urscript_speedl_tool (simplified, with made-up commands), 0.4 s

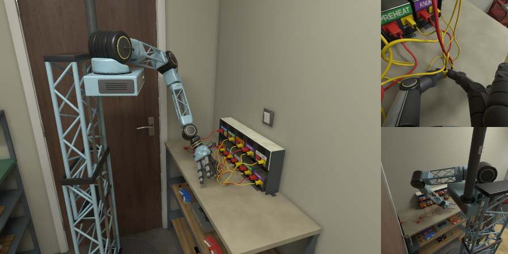R 153 687 1147, 55 70 -45, -52 -14 -84, 7, tips 0 -15 175, 30 121 160, 0 15 177, -30 117 164. Base. Camera 737, 1 34 94, 100 -2 0

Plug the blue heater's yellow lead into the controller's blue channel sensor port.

speedl(in_tool([-0.047, 0.010, -0.055, 0.00, -0.04, 0.03]), a=5)
rq_move(255)
set_thumb([0.000, 0.000, 0.000])
set_index([0.000, 0.000, 0.000])
set_middle([0.000, 0.000, 0.000])
set_ring([0.000, 0.000, 0.000])
set_base([0.000, 0.000, 0.000])
